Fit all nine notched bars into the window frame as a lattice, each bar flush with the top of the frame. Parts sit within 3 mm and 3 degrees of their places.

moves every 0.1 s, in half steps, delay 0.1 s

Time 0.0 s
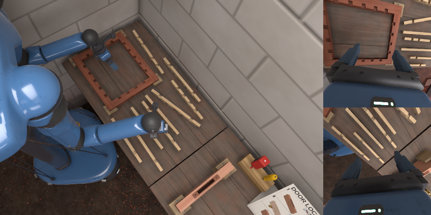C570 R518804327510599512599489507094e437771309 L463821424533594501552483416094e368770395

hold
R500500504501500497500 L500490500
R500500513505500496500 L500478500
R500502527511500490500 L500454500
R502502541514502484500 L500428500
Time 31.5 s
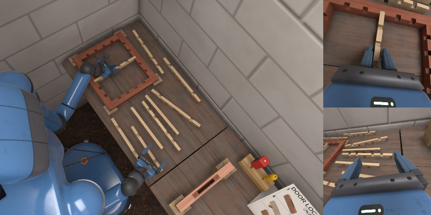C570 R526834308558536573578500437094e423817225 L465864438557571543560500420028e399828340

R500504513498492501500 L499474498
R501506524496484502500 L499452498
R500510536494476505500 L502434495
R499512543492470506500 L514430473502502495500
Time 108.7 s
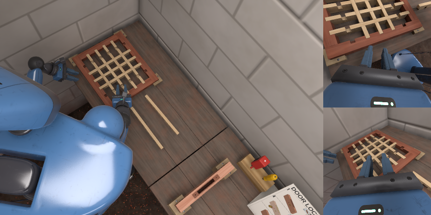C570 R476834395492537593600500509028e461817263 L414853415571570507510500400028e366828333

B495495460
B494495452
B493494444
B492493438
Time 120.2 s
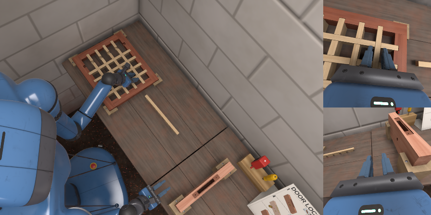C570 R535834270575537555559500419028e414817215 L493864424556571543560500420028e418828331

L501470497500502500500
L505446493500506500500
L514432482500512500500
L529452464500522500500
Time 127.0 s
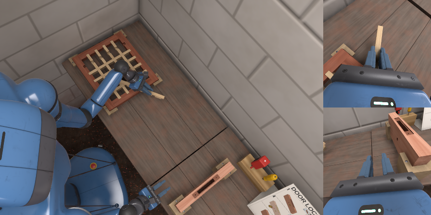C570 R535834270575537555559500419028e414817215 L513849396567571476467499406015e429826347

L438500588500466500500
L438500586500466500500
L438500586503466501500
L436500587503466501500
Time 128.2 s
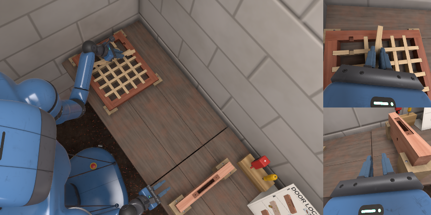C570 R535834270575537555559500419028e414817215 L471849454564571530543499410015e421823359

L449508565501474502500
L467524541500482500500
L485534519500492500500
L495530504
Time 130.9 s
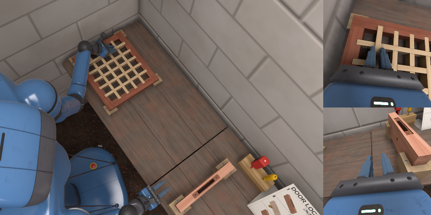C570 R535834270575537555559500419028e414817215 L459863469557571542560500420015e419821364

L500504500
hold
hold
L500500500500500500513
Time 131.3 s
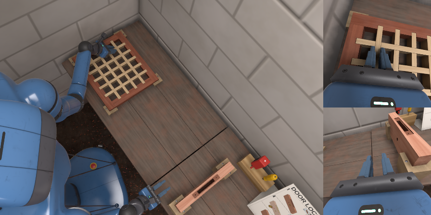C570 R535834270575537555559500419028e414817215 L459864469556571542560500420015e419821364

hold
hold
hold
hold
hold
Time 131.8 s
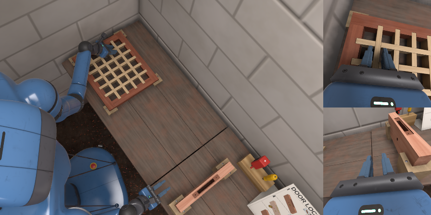C570 R535834270575537555559500419028e414817215 L459864469556571542560500420028e419821364

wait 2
L500488500
L500476500
L499456498
L498438492
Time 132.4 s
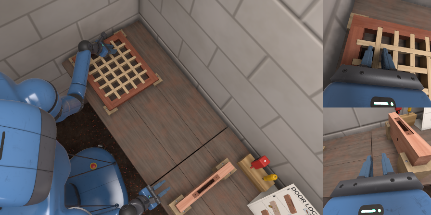C570 R535834270575537555559500419028e414817215 L459861469556571542560500420028e419821364

L498432468
L497436444500502500522
L495446427
L493456417
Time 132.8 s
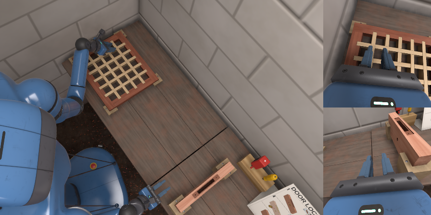C570 R535834270575537555559500419028e414817215 L459848462556571542560500420028e419823360

L494460414
L494462416
L495468427
L496474442
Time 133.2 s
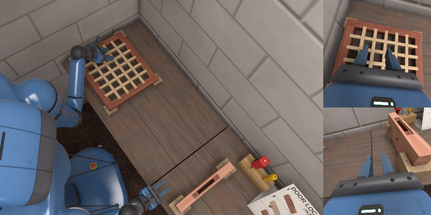C570 R535834270575537555559500419028e414817215 L457838444556571542560500420050e418827345

L496482460
L498490477
L499496489
hold
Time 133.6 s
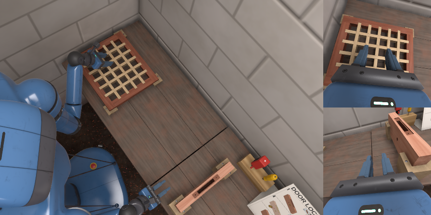C570 R535834270575537555559500419028e414817215 L456834434556571542560500420050e417828338

hold
hold
hold
hold
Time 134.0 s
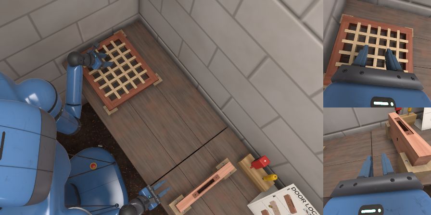C570 R535834270575537555559500419028e414817215 L456834434557571542559500420050e417828338

hold
hold
hold
hold
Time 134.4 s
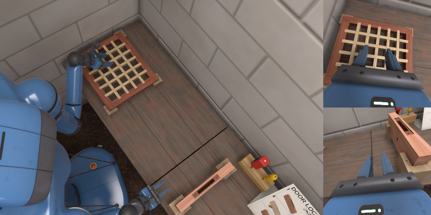C570 R535834270575537555559500419028e414817215 L456834434557571542559500420050e417828338

done
